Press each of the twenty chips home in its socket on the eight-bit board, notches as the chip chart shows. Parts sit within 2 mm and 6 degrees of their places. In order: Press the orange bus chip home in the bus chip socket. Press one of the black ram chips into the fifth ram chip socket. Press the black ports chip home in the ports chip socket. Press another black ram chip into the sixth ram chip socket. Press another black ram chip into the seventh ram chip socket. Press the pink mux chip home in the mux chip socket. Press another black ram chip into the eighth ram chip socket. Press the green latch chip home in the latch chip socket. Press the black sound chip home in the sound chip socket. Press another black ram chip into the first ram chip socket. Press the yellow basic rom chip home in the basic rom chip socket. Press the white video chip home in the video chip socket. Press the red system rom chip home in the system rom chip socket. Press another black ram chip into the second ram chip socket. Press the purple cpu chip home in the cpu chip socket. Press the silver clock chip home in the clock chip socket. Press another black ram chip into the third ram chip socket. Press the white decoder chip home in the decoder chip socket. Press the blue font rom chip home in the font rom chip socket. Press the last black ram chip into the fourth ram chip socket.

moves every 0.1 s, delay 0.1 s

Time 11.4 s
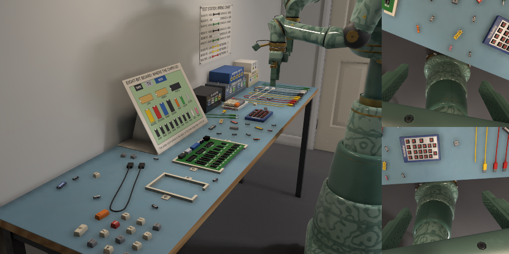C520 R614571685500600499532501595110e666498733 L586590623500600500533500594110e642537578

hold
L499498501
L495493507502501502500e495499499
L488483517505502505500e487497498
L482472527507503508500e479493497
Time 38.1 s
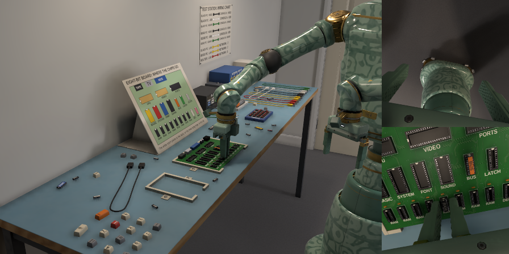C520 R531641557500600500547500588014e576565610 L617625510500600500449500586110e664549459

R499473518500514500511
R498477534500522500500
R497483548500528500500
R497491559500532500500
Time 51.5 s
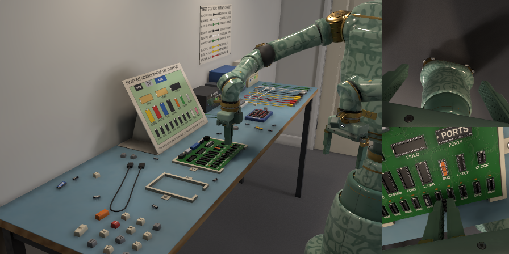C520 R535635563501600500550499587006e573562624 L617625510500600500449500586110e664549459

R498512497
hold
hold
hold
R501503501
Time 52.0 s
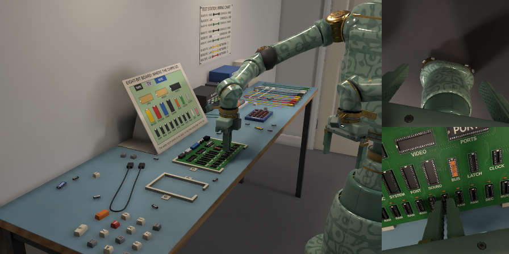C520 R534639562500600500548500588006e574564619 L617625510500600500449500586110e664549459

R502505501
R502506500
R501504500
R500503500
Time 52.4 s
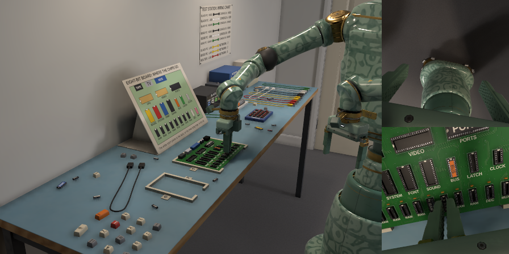C520 R534640562500600500548500588006e575565619 L617625510500600500449500586110e664549459

R500503501
hold
hold
hold
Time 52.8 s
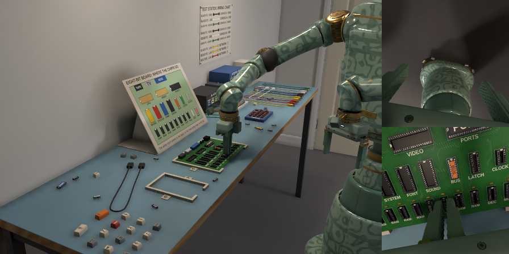C520 R534642562500600500548500588006e575566618 L617625510500600500449500586110e664549459

R500503500
R500506500
R500509500
R501511500
R501512500
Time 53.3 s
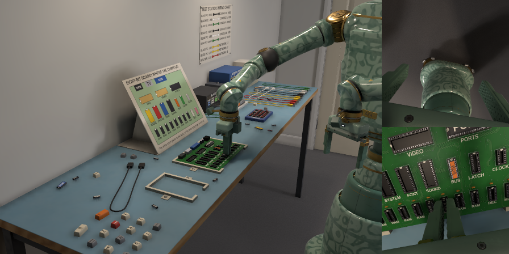C520 R534642562500600500548501588006e575566618 L618625510500600500449500586110e664549459

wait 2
R501513500
R501515500
R500516500
R500517500
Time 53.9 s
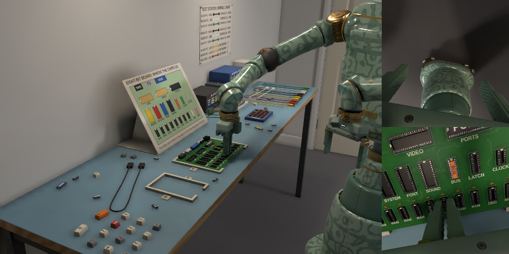C520 R534642562500600500548501588006e575566617 L618625510500600500449500586110e664550459

hold
hold
R501509500
R501502500500499500510
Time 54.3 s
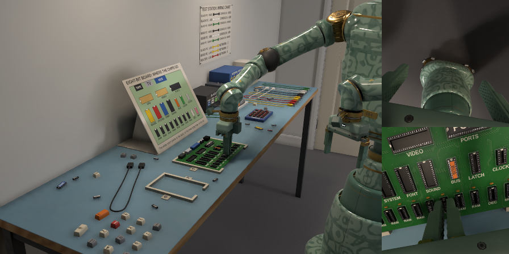C520 R534642562500600500548500588006e575566617 L618625510500600500449500586110e664550459

R501500500500499500508
hold
R501500500500500500500
R500499500
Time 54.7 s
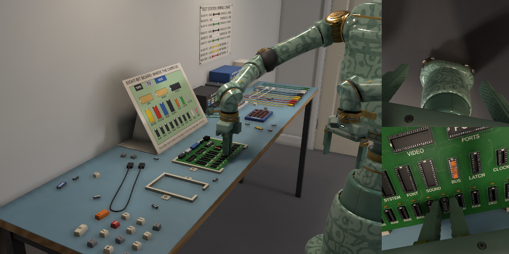C520 R534642562500600500547500588014e575566618 L617625510500600500449500586110e664550459

R500493500
R500486501
R500478507500497500500
R500475516500493500504
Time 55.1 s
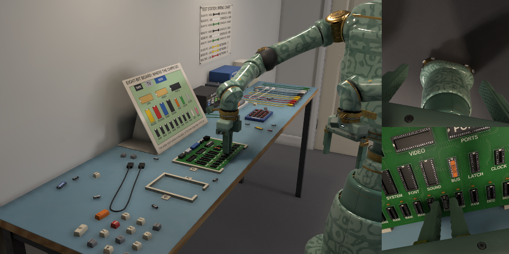C520 R534640562500600500547500588014e574564619 L617625510500600500449500586110e664549459

R499477529500488500500
R499484542500486499500e499491542
R499490551500485499500
R498496555500484499500
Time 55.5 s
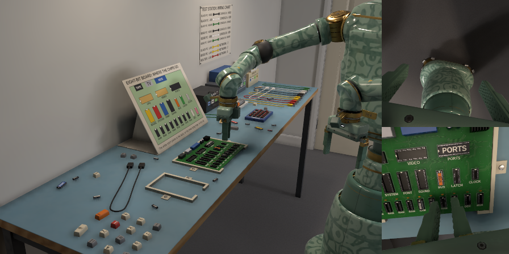C520 R533631573500600500534500594018e572559632 L617625510500600500449500586110e664549459

R498499557501484500500
R499501557501484500500
R499505555500484499500
R498509553500485499500
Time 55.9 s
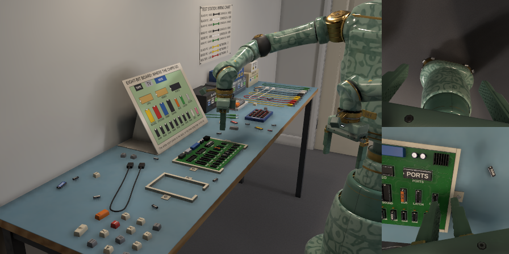C520 R532630596499600500511500599018e575556652 L617625510500600500449500586110e664549459

R498516546500486500500
R499520535501487500500
R500521522501490500500
R500517510500492500500
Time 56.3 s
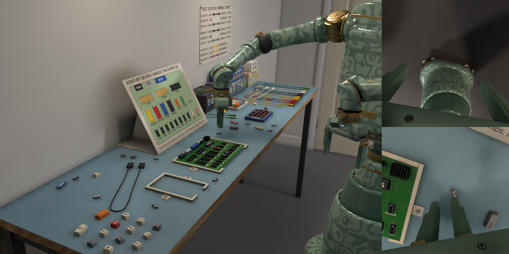C520 R531636615500600500490500600018e580555662 L617625510500600500449500586110e664549459

R500510503
hold
R500500500
hold
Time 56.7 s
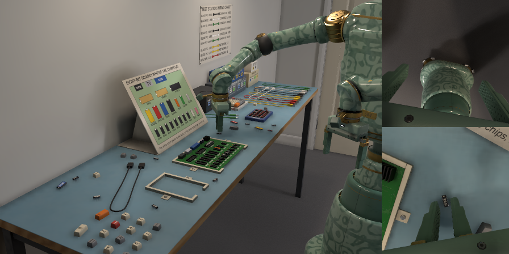C520 R531640618500600500483500599018e580556662 L617625510500600500449500586110e664549459

R501501500
R501504500
R501508500500501500500
R500509500
R500506500
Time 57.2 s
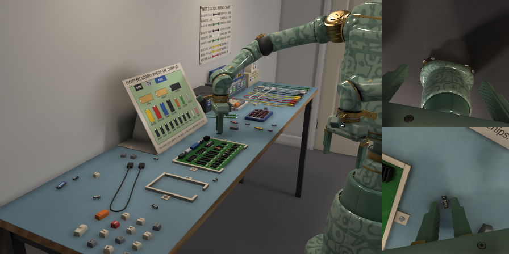C520 R531642618500600500484500599018e580557662 L617625510500600500449500586110e664549459

hold
hold
R501500500500500500482
hold
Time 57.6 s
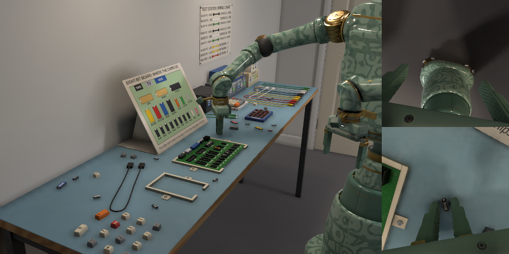C520 R531644618500600500484500599018e580558661 L617625510500600500449500586110e664549459

hold
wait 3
R500493500
R500485499500501500500
R501476494500504500500
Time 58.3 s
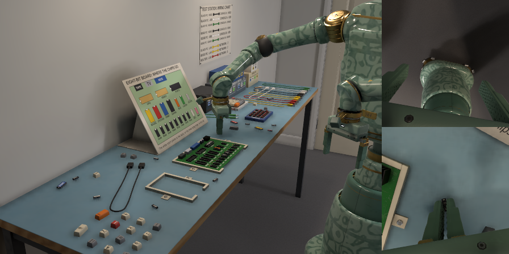C520 R531643618500600500484500599006e580558661 L617625510500600500449500586110e664550459

R502471485500508500500
R504473468500513500500
R505480453500517500500
R506488442500519500500
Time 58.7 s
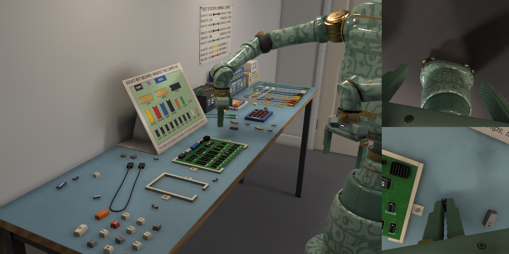C520 R532633611500600500495500600006e579554661 L617625510500600500449500586110e664549459

R506494439500519500500
R507499437500519500500
R507504438500518501500
R507511446500517501500e497517454
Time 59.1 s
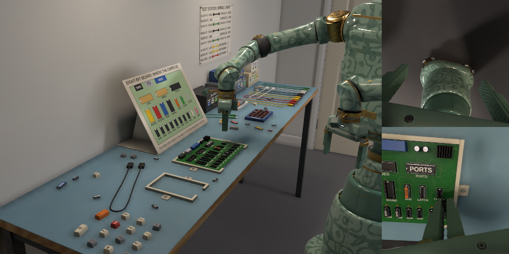C520 R534630586500600500523500597006e573557645 L617625510500600500449500586110e664549459

R505516458500515501500
R503520473499512500500
R501518487499509500500
R501511497
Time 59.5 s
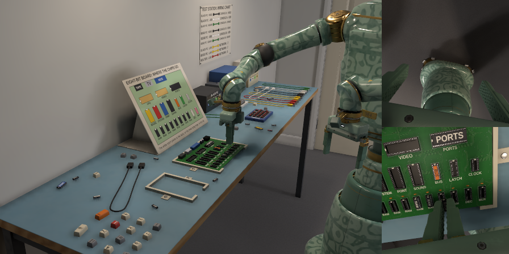C520 R537636568500600501543499590006e573563628 L617625510500600500449500586110e664549459

R501504499500502501500
hold
R500500501500500500500
R500499501
